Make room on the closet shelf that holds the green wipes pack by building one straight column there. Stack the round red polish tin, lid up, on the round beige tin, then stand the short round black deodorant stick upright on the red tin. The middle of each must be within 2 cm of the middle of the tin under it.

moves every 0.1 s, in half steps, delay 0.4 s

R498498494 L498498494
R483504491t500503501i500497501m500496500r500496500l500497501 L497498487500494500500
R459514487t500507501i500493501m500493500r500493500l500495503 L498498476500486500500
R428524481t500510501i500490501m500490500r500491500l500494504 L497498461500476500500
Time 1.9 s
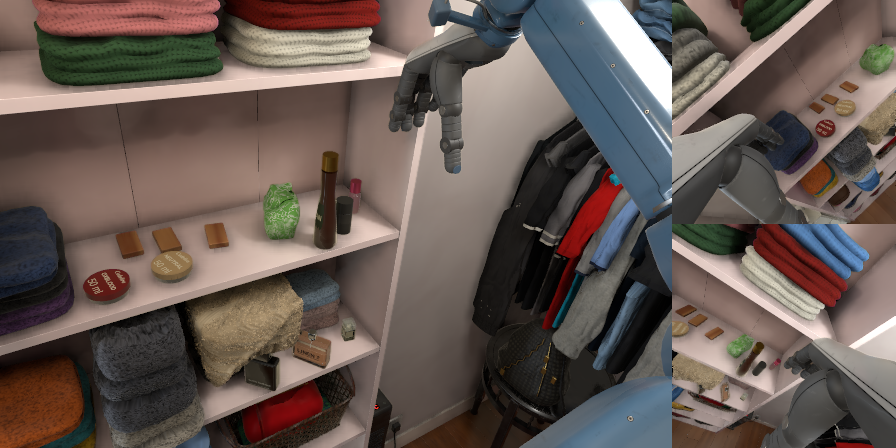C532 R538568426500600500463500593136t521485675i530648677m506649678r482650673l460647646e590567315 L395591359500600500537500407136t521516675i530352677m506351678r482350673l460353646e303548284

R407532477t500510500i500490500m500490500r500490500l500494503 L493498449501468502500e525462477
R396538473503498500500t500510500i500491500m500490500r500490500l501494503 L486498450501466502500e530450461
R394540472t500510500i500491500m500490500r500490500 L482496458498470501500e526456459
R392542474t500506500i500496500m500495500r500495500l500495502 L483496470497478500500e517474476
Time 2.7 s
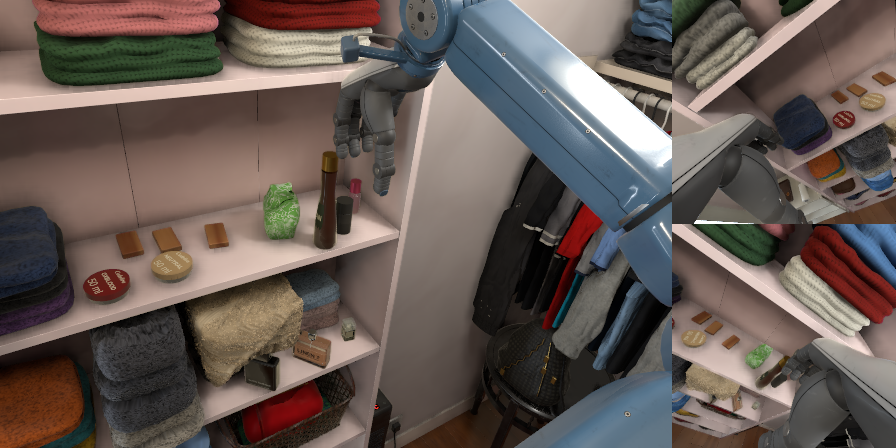C532 R510580420501600501463500593104t521504677i530629678m506630678r482630673l461635652e588564315 L393591347500600501563500423136t521516675i530352677m506351678r482350673l460353646e308538274

R393542478502498503500t500501500i500500499
R393544478t500498500
R393542478i500501500 L499498493500500500500
R393544481 L498498494
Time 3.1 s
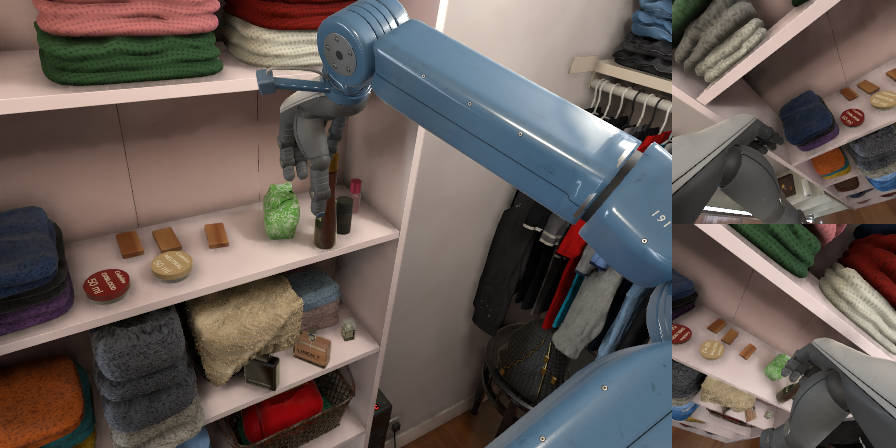C532 R487590417501600500463500593095t521510677i530625678m506626678r482626673l462628655e581555318 L391591346500600500566500425136t521516675i530352677m506351678r482350673l460353646e308537274

R391544482
R391544482
R391544482502498503500e441484557
R393544481e449512584
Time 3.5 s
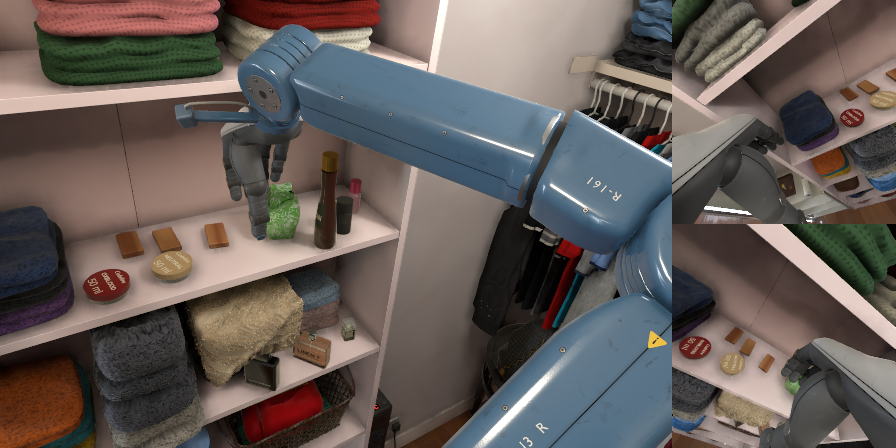C532 R466599413501600501462500592096t521508677i530626678m506625678r482626673l461629654e570545322 L391591346500600500567501425136t521516675i530352677m506351678r482350673l460353646e309537274

R394546482e449526597
R394546482e441528599
R394546482501498504500e435534601
R398542484e433536592
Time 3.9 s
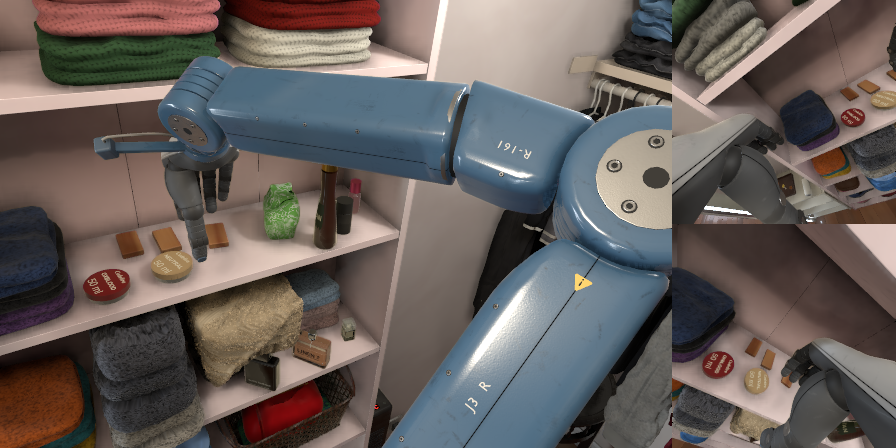C532 R443609410501600502461499592096t521508677i530625678m506625678r482626673l461629654e557540332 L391591346500600500567500425136t521516675i530352677m506351678r482350673l460353646e309537274

R405536484e432536585
R425528486e442530565
R447520488e458524547
R473510491e477520532
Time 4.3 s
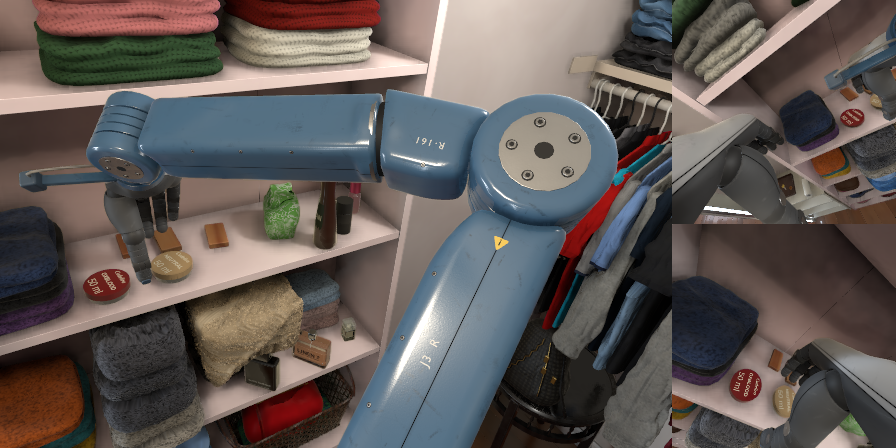C532 R422619408500600502461498592096t521508677i530625678m506625678r482626673l461629654e544545350 L391591346500600500566501425136t521516675i530352677m506351678r482350673l460353646e309537274

Re489514519
R500498497
hold
R500498497
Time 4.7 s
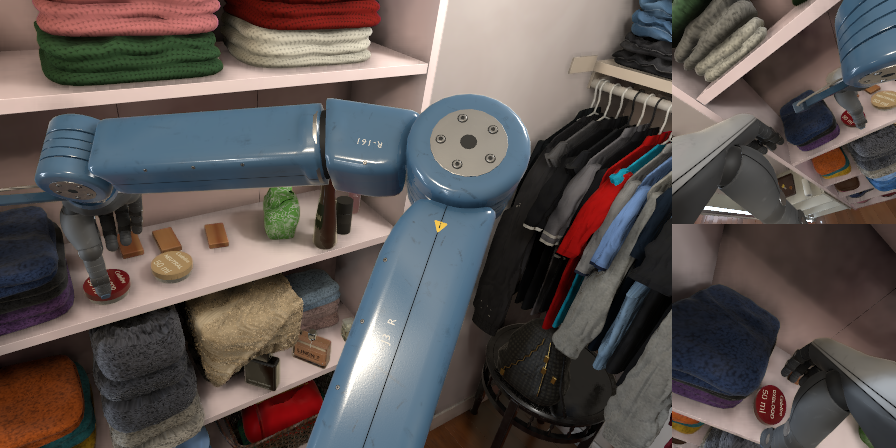C532 R410624406500600502461498592096t521508677i530625678m506625678r482626673l461629654e535549360 L390591346500600500567500425136t521516675i530352677m506351678r482350673l460353646e309537274

hold
hold
R498496494 L497498493
hold
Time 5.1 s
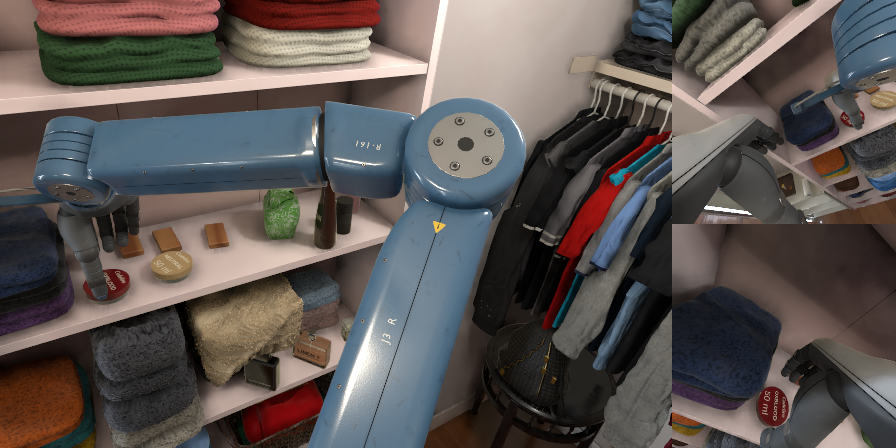C532 R410624406499600502461498592096t521508677i530625678m506625678r482626673l461629654e535550360 L391591346500600500566500425136t521516675i530352677m506351678r482350673l460353646e309537274

R499496493
hold
L500498497
R499502498t500502500i500498500m500498500r500498500l500497501
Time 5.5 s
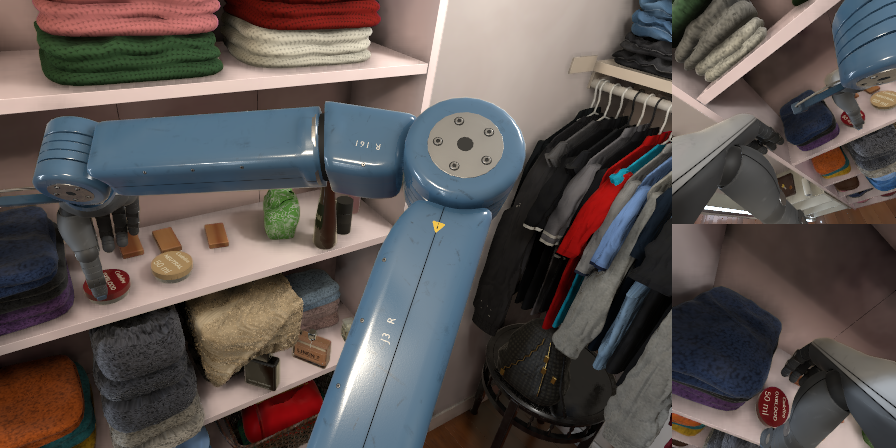C532 R410624406499600502461498592096t521508677i530625678m506625678r482626673l461629654e535550360 L391591346500600500567500425136t521516675i530352677m506351678r482350673l460353646e309537273

R501516502t500505500i500495500m500495500r500495500l500494501
R504530505t500505500i500495500m500495500r500495500
R504536502t500505500i500495500m500495500r500495500l500497500
R502532499i500498500m500499500r500494500l500496499
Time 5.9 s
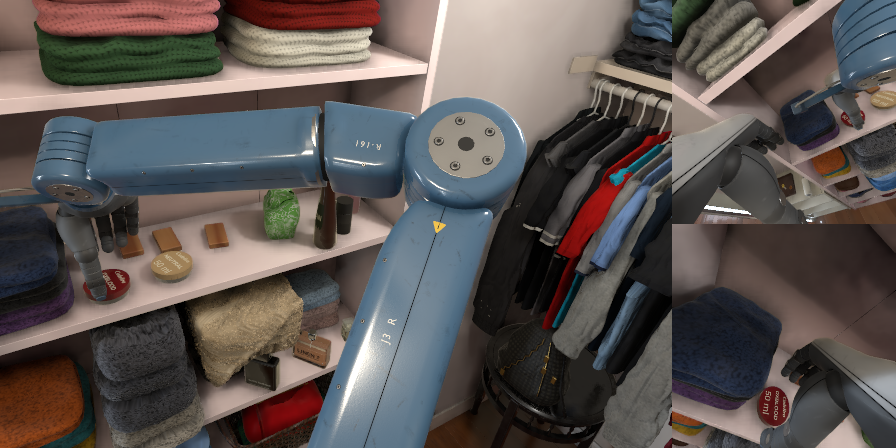C532 R410624406499600502461498592096t521508677i530625678m506625678r482626673l461628655e535550360 L391591346500600500566500425136t521516675i530352677m506351678r482350673l460353646e309537273

R500524497t500510500i500495500m500498500r500494500l500495500
R499516496t500502500i500497500m500497500r500498500l500500499
Rt500503500i500495500m500493500r500497500l500499500
R499500496t500504500i500493500m500491500r500495500l500495500
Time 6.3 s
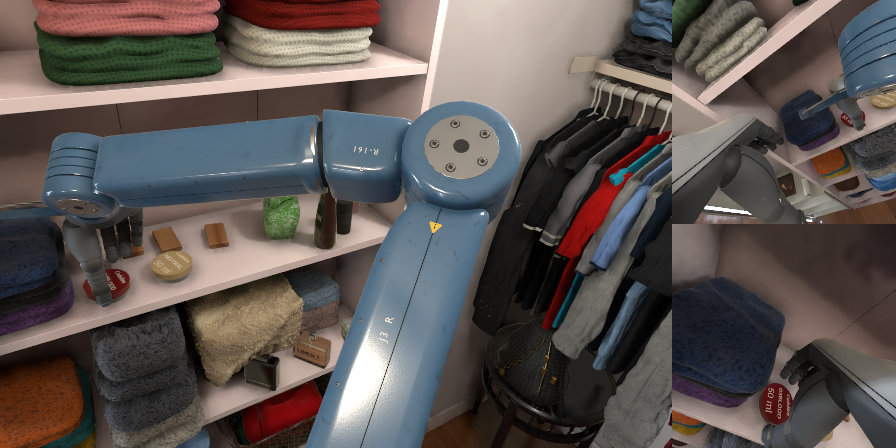C532 R411631407499600502460498592084t522514677i530619678m506619678r482619673l461620655e535552362 L391591346500600500566500425136t521516675i530352677m506351678r482350673l460353646e309537274

Rt500508500i500490500m500490500
Rt500504500i500495500m500495500r500495500l500495500
Rt500502500i500499500m500500499r500494500l500495500
Rt500509499i500497499m500499499r500494500l500495500
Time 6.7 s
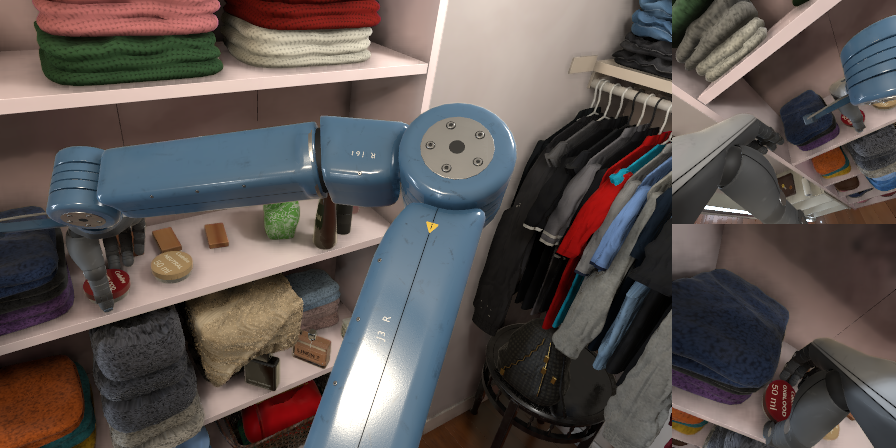C532 R411633407499600502460498592071t522520677i530613678m506612678r482613673l461617655e534552363 L391591346500600500566500425136t521516675i530352677m506351678r482350673l460353646e309537273

Rt501517498i500493499m500497499
R499494496t501519497i500491499m500495499
R499478496t501518497i500488499m500493499l500499500e500502503
R499462496r500498500l500497500e502498499
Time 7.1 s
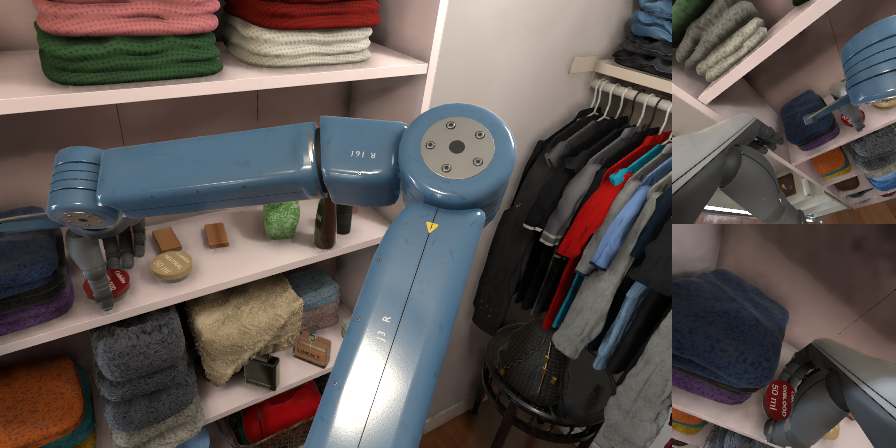C532 R411633407499600502460498592066t521522677i530610678m506609678r483606673l461609655e534552363 L391591346500600500566500425136t521516675i530352677m506351678r482350673l460353646e309537273

R502456496m500492499e501494494
R501460494e499494496
R499476496e496498501
R498490497
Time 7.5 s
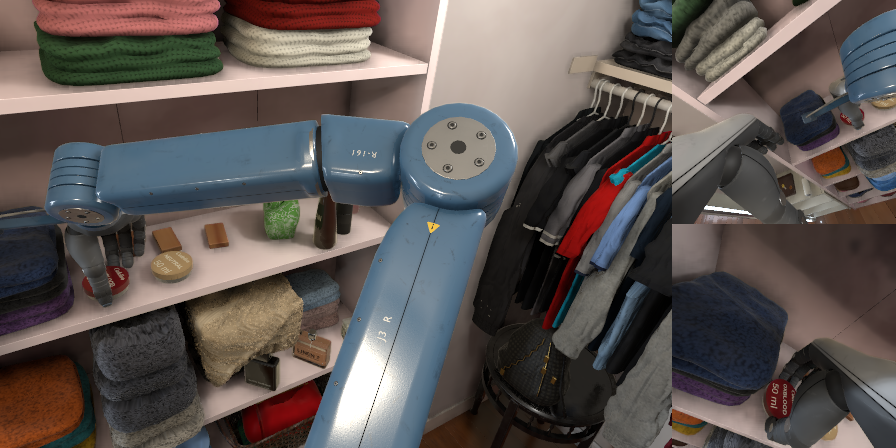C532 R410630407499600502460498592064t522524676i530610678m506609678r483604673l461607655e535552362 L391591346500600500566500425136t521516675i530352677m506351678r482350673l460353646e309537273

hold
hold
hold
hold
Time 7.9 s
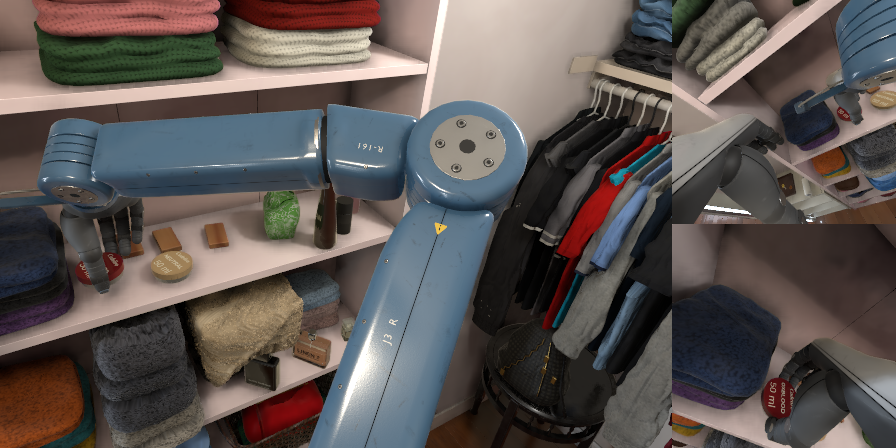C532 R411625406499600502461498592062t521525676i530610678m505607678r483603673l461605655e535551361 L391591346500600500566500425136t521516675i530352677m506351678r482350673l460353646e309537273

hold
R522496508
R544496526501502502500
R568496543
R580496552500504500500e559538497
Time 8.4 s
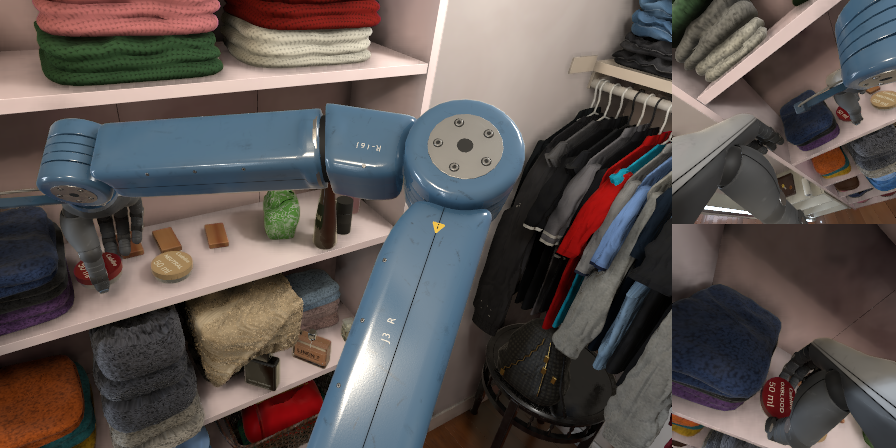C532 R411625407499600502461498592062t521525676i530610678m505607678r483603673l461605655e535551361 L391591346500600500566500425136t521516675i530352677m506351678r482350673l460353646e309537273

R581496550t502517498i499487498m501496499e556540499
R571498543e547536498
R548506531502502499500
R525514516 L495498494
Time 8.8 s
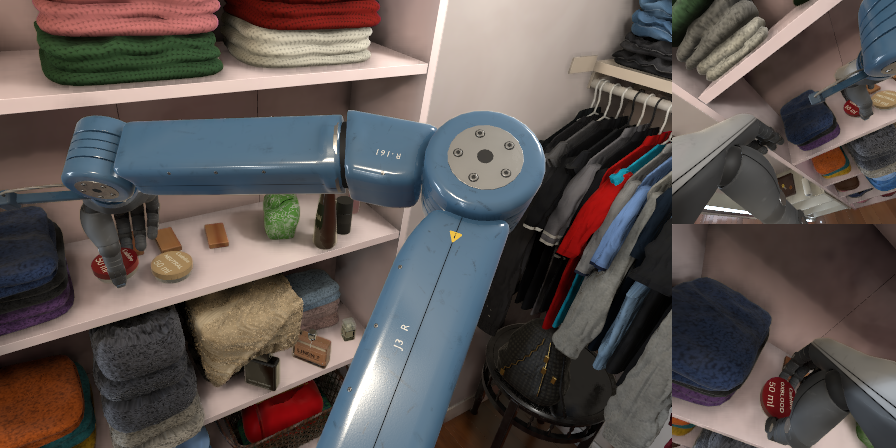C532 R420624413499600503461497592062t521525676i530610678m505607678r483603673l461605655e546556359 L390591346500600500566500425136t521516675i530352677m506351678r482350673l460353646e308537273

R504516502
R496514495
hold
hold
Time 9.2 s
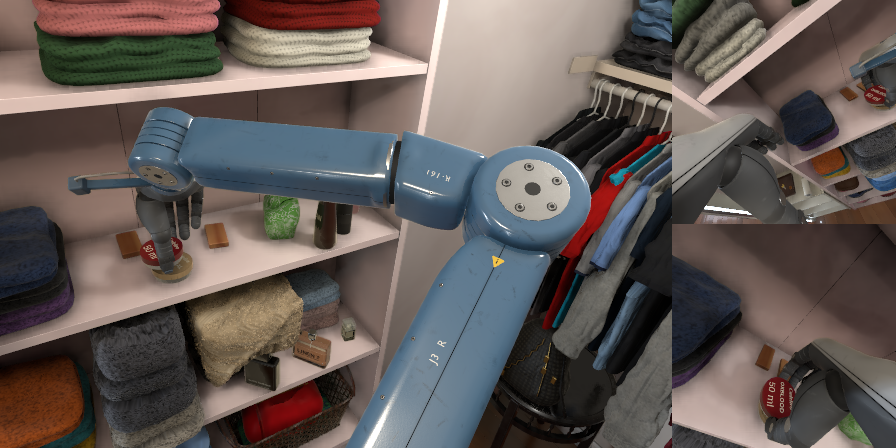C532 R434626422498600502463497593063t522524676i530610678m506607678r483603673l461605655e554562358 L391591346500600500566500425136t521516675i530352677m506351678r482350673l460353646e308537273

hold
Rt502513498i499490499m500497499
R500500497t500504500i500497500m500499500
Rt499500500i500501500m500501500
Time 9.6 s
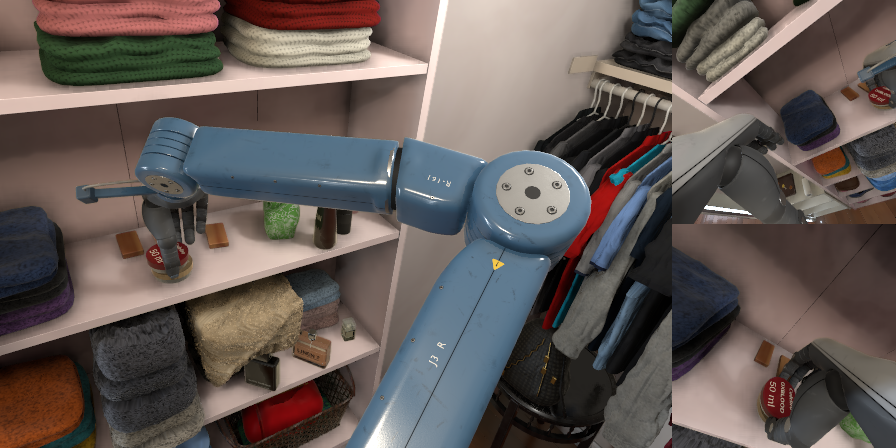C532 R434628422499600503463497593063t521524676i530610678m506607678r483603673l461605655e554562359 L390591346500600500566500425136t521516675i530352677m506351678r482350673l460353646e308537273

R498500497500500500500t499499500r500501500l500501500
Rm500501500r500502500l500502500
Rt500499500i500501500m500501500
R499498496t500497500i500503500m500503500r500504500l500504500
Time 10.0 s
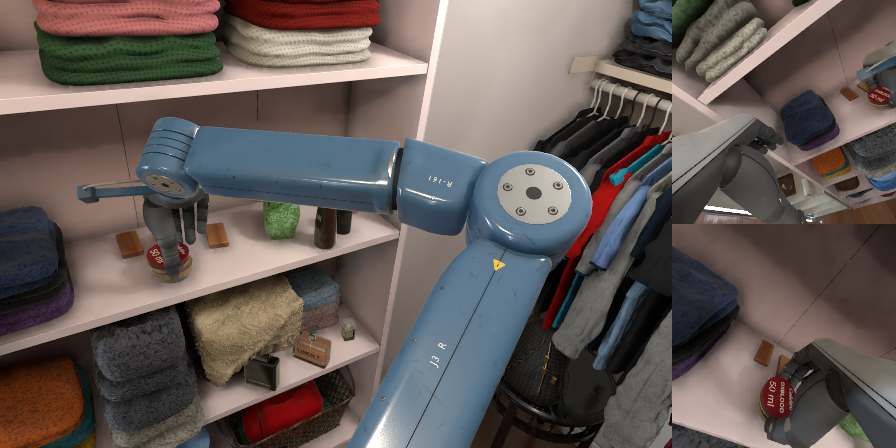C532 R434628423499600503463497593064t522524677i530611678m506607678r483603673l461605655e554562359 L391591346500600500566500425136t521516675i530352677m506351678r482350673l460353646e309537273

Rt500493500i500507500m500508500r500508500l500509500
Rt500493500m500509500r500513500l500511500
Rt500496500m500506500l501507500
Ri499500500l500505500
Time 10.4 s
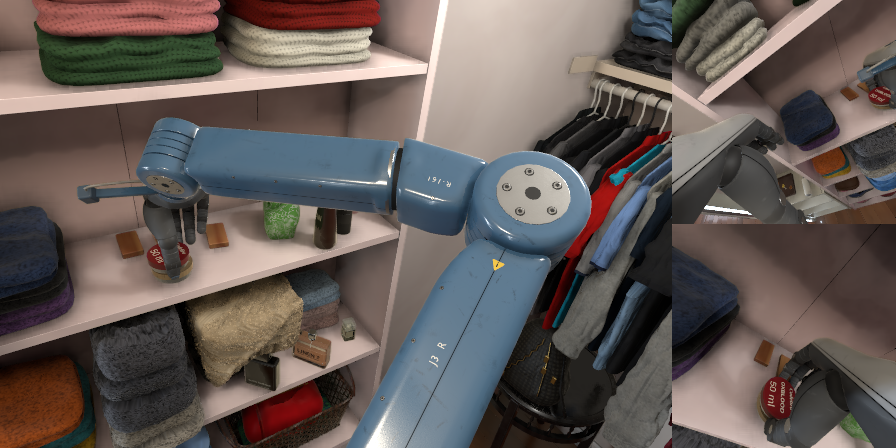C532 R434629423499600502463498593067t522522677i530612678m506608678r483605673l461607655e554562359 L391591346500600500566500425136t521516675i530352677m506351678r482350673l460353646e308537273

hold
R499492496t500499500i499500500m500501500r500501500l500503500
R502470496498500504500t500497500i500503500m500503500r500503500l500503500
R512448496498500507500t500498500
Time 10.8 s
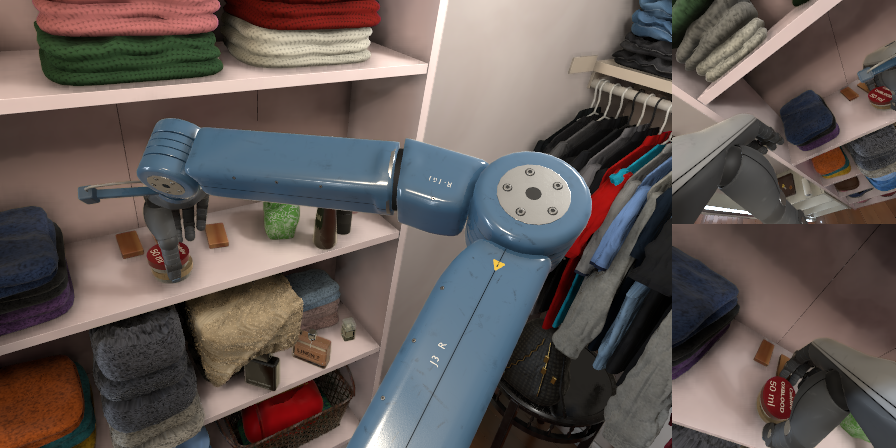C532 R434629423499600502463497593082t521515677i530618678m506617678r482618673l461619655e554562359 L391591346500600500566500425136t521516675i530352677m506351678r482350673l460353646e308537273

R537436491501502507500
R566438486t500503500i500499500m500498500r500498500l500498500e552522472
R590444484501504502500t500506500i500495500m500494500r500494500l500495500e565534466
R603454484501504502500t500509500i500491500m500491500r500491500l500492500e570542462
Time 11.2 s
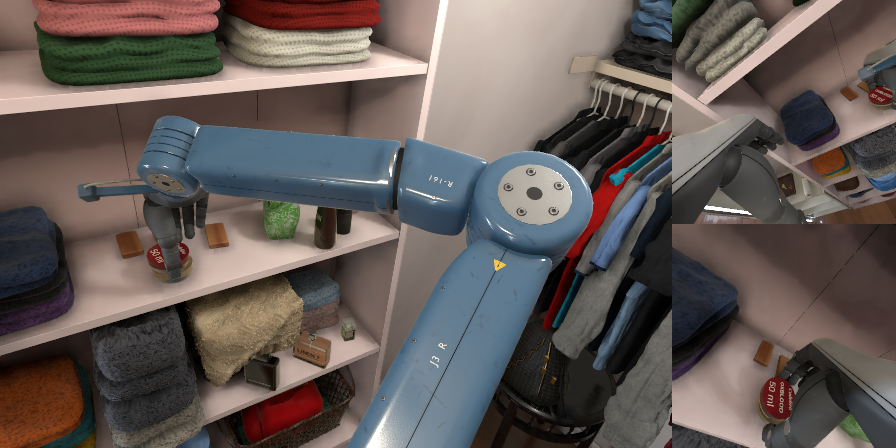C532 R434625423497600502463497593085t521513677i529620678m506620678r482620673l461623655e556562357 L391591346500600500566500425136t521516675i530352677m506351678r482350673l460353646e308537273

R607464486503506500500t500510500i500490500m500490500r500490500l500491500e571548461
R608470488503506500500t500504500i500495500m500495500r500495500l500496500e567556462
R608476488502506499500t500503500i500495500m500496500r500497500l500496500e564562464
R609482489502506499500t500499500i500498500m500499500e559568465
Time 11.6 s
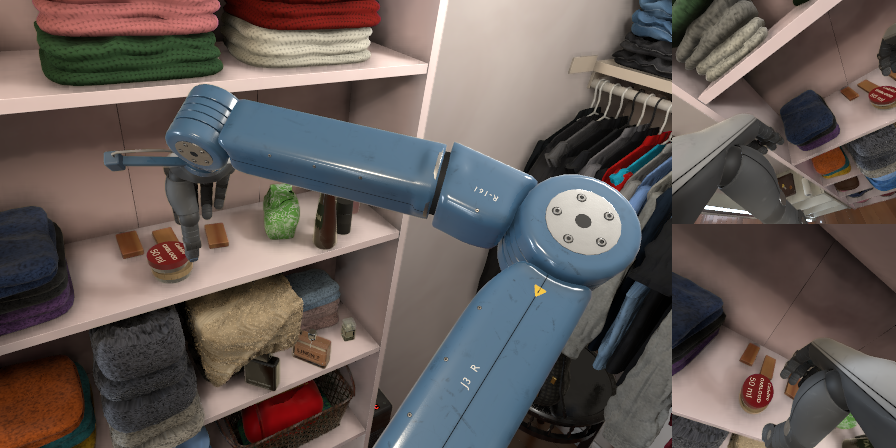C532 R449613421494600503466495594078t521517677i530617678m506616678r482616673l461619655e571569349 L391591346500600500566500425136t521516675i530352677m506351678r482350673l460353646e308537273

R609488492503506498500t500506499i500495499m500497499e555574466
R612494495t500502500i500499500m500499500r500499500
R613494504500504497500t500504500i500497500m500499500
R612492513502506499500t500499500i500501500m500501500
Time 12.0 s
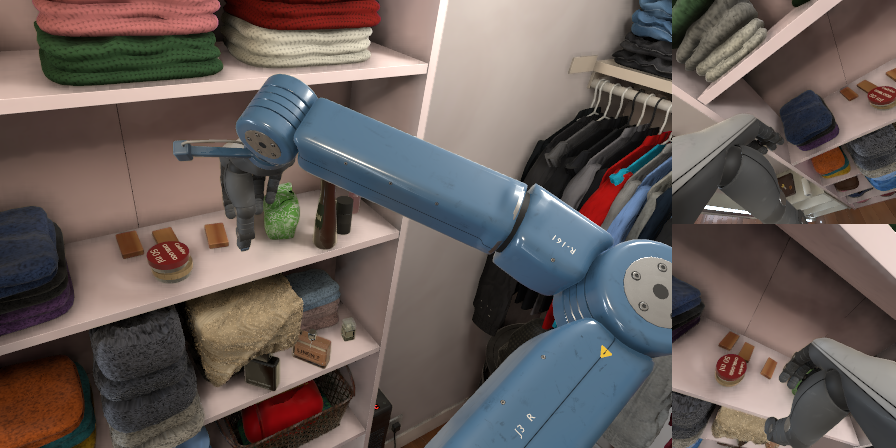C532 R472607419492600506470492595063t522524677i529608678m506608678r482609673l461612655e586583340 L391591346500600500566500425136t521516675i530352677m506351678r482350673l460353646e308537273

R610492519502506499500
R607492525503504498500
R598494542
R581498560
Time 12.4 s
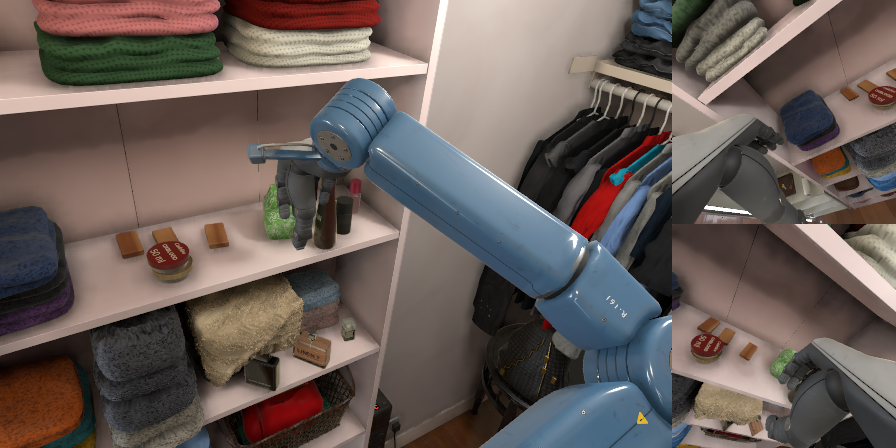C532 R495606420492599508473490596057t522527676i529605678m506607678r483608673l461611655e595600333 L391591346500600500566500425136t521516675i530352677m506351678r482350673l460353646e308537273

R552504584500498497500
R520510599503494498500
R491514607503492498500e472446535
R473516604503490498500
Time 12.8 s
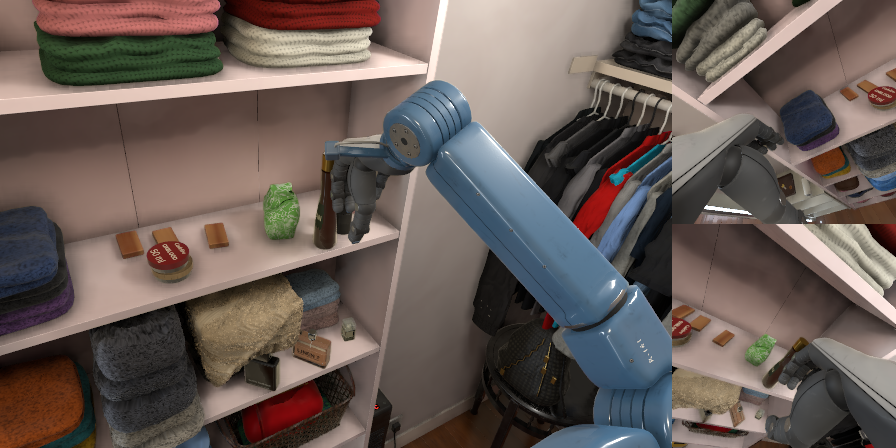C532 R517605428492599510475488596060t521526676i529607678m506607678r483608673l461611655e599610330 L391591346500600500566500425136t521516675i530352677m506351678r482350673l460353646e308537273

R461518595502490499500
R459516584503492500500
R466510563506494501500
R476506540506496501500
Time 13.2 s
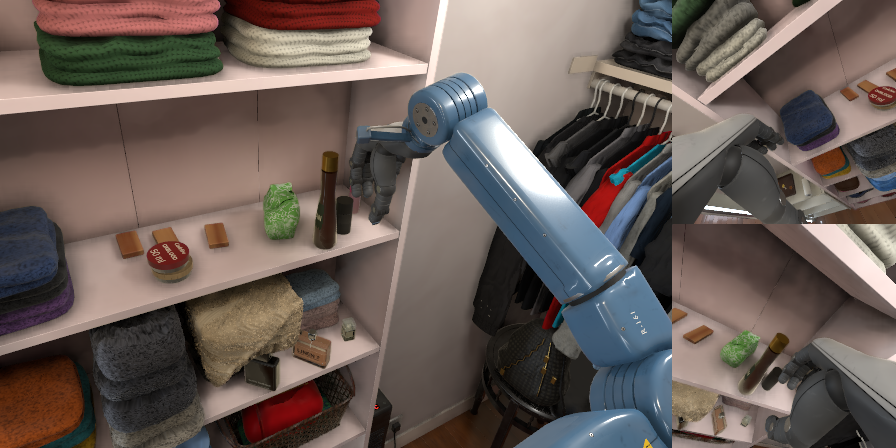C532 R520608448492599509470489595060t521526676i529607678m506607678r483608673l461611655e593599336 L391591346500600500566501425136t521516675i530352677m506351678r482350673l460353646e308537273

R487502516
hold
hold
R498496497
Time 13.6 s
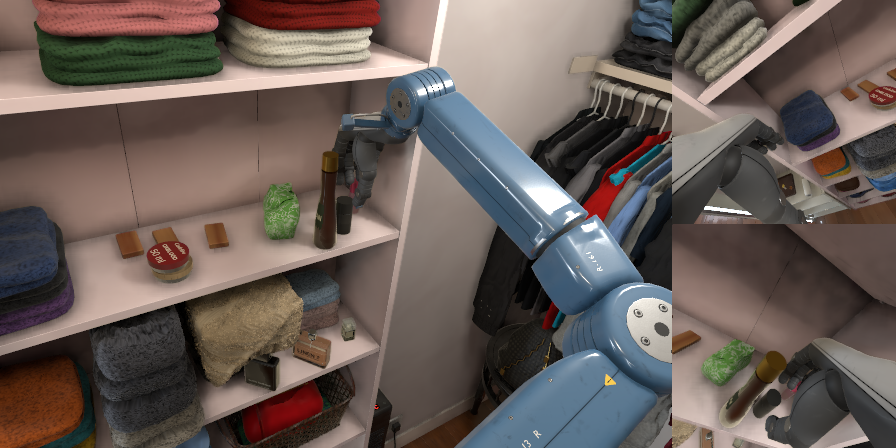C532 R513611465492599508464490593060t521526676i529607678m506607678r483608673l461611655e586590343 L390591346500600500567500425136t521516675i530352677m506351678r482350673l460353646e308537273

R496498498t500501500i500499500m500499500r500498500l500499500
R495512497t500504500i500496500m500496500r500495500l500496500
R496530495i500496500m500496500r500495500l500496500
R498546494t500504500i500496500m500496500r500495500l500496500
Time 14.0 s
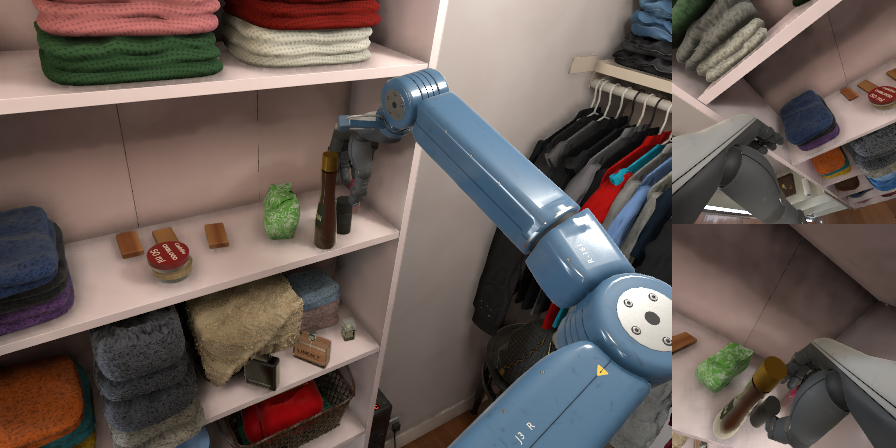C532 R513612466492599509463488592060t521526676i529607678m506607678r483608673l461611655e586590344 L391591346500600500566500425136t521516675i530352677m506351678r482350673l460353646e308537273

R501550494t500503500i500497500m500496500l500496500
R501542494t500499500i501500500m500501500
R498530494t500503500i500498500m500499500r500496500l500495500
R496520495t499500500i500499500r500498500l500499500e498510507
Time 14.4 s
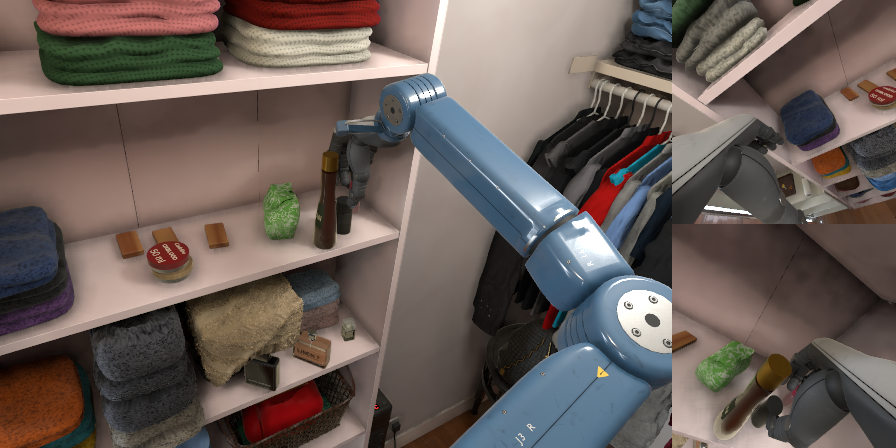C532 R512616466492599510464488592053t522529676i529603678m506604678r483603673l461607655e587592343 L390591346500600500566500425136t521516675i530352677m506351678r482350673l460353646e308537273

R496514495t500504500i500496500m500495500r500496500l500497500e496508508
Rt500506500i500493500m500492500r500494500l500494500e497502505
R499498496500500500500t500509500i500491500m500490500l500491500
R499496496t500510500i500490500m500490500r500495500l500495500
